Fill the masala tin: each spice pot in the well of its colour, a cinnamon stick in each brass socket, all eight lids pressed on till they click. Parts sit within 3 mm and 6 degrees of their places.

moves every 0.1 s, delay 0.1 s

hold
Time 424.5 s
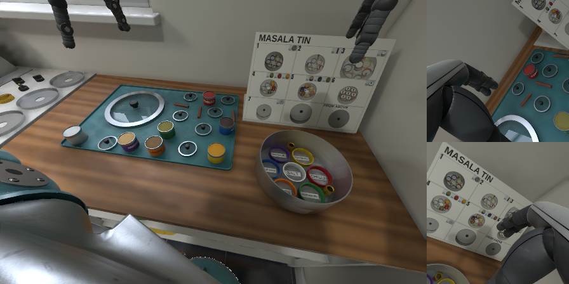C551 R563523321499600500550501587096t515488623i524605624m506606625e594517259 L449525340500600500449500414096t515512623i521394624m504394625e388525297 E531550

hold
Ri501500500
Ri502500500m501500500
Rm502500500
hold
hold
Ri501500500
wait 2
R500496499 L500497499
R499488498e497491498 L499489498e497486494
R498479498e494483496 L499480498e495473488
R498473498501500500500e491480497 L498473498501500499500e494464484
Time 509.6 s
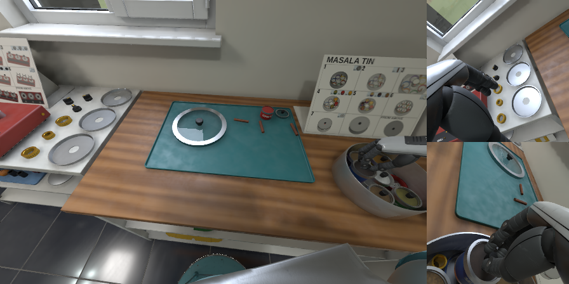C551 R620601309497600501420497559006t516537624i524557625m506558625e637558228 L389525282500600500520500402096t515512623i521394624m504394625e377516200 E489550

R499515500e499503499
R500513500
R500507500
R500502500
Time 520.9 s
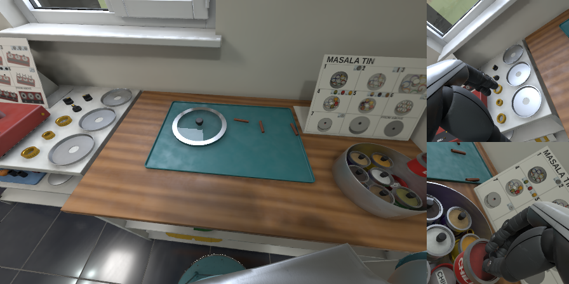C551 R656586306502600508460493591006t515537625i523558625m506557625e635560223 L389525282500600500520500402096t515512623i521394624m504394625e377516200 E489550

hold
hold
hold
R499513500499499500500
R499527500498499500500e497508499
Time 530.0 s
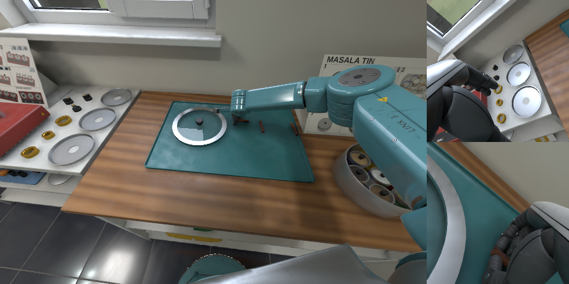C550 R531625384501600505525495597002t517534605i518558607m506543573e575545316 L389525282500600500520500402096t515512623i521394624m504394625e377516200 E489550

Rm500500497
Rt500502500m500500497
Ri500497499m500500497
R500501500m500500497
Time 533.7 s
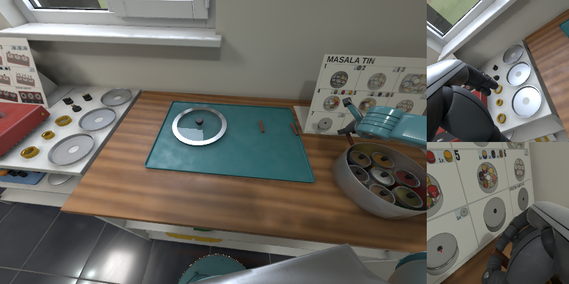C550 R628605349494590544597495522001t518534606i519557608m506544564e638542261 L389525282500600500520500402096t515512623i521394624m504394625e377516200 E489550

R505480481482501496500
R506483477481500496500
R506487475482500496500
R507490474484501496500
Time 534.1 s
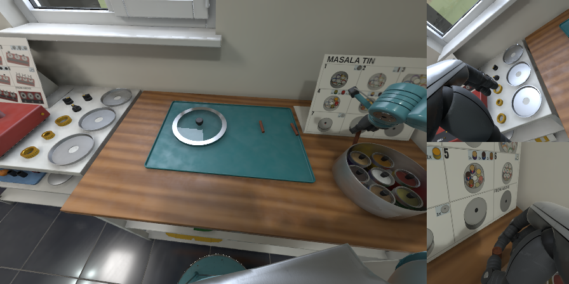C551 R630597341500598522597495523002t518534606i519557608m506544564e638541260 L389525282500600500520500402096t515512623i521394624m504394625e377516200 E489550

R506488476488501497500
R505485480491501498500
R508485488493503498500
R512489495493506498500
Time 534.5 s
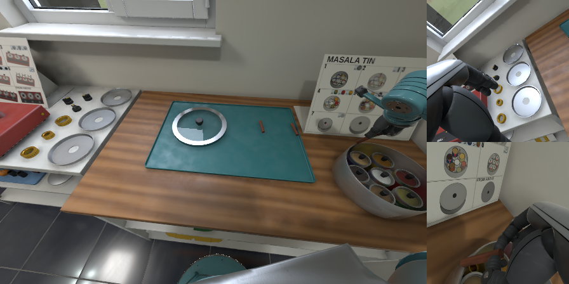C551 R633592330504600504597495523001t518534606i519557608m506544564e639541257 L389525282500600500520500402096t515512623i521394624m504394625e377516200 E489550

R517503499493508497500
R519517500492509496500
R513519502492509497500
R505512504493508498500
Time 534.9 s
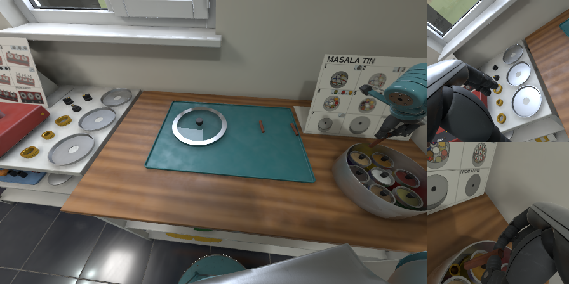C551 R639593329508599493599493514001t518534606i519557608m506544564e638540261 L389525282500600500520500402096t515512623i521394624m504394625e377516200 E489550

R500504504496505498500
R499501501
hold
hold
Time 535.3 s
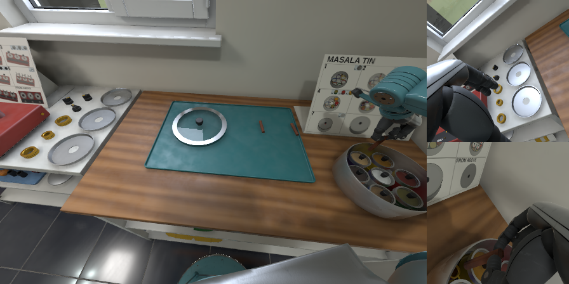C551 R641596330509598485599491506001t518534606i519556608m506544564e636539267 L389525282500600500520500402096t515512623i521394624m504394625e377516200 E489550

hold
R501512499501500501500
R501522498502500501500
R501523498502500500500
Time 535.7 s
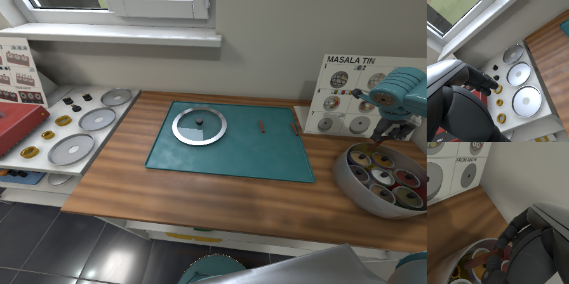C551 R641597329509599486599492506001t518534606i519556608m506544564e636540267 L389525282500600500520500402096t515512623i521394624m504394625e377516200 E489550

R500518499
R500515500
R500514500
R500514500
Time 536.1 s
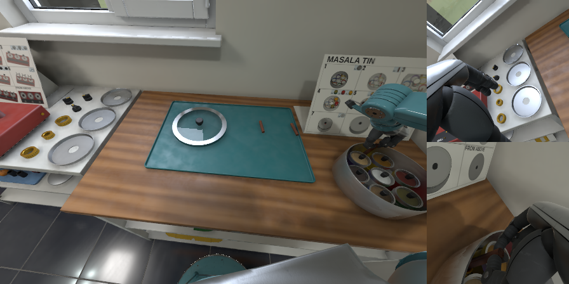C551 R641606329509599488599492506001t518534606i519556608m506544564e636541267 L389525282500600500520500402096t515512623i521394624m504394625e377516200 E489550

R500513500
R500508500
hold
hold
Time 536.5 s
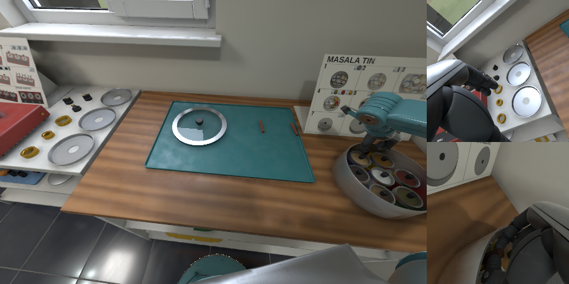C551 R641611329509599488599492506001t518534606i519557608m506544564e636541268 L389525282500600500520500402096t515512623i521394624m504394625e377516200 E489550

R500501500t499502499i500497498
Rt500501500i500499500
Rt500499500i500501500
R500498500i500501500
R500487500t500497501i500502500
R499476501t500497500i500502500
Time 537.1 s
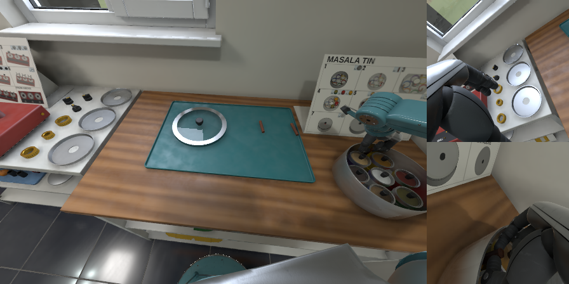C551 R641610329509599488599492506003t518533606i519558609m506544564e636541268 L389525282500600500520500402096t515512623i521394624m504394625e377516200 E489550

R493474505501500501500t500495501i500505499
R484480511t500497500i499505500m500499503
R471492520502501500500t500499500i499504500m500500506
R461502527503501500500t500501500m500499507
